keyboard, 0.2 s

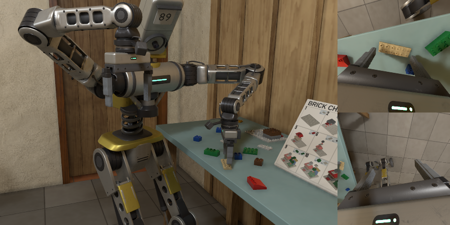R -103 153 803, 0 100 0, -74 0 -67, 110. L 241 457 1181, 0 100 0, 4 0 100, 94. Base. Camera 497, 0 23 97, 100 -1 0

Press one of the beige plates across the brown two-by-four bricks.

-
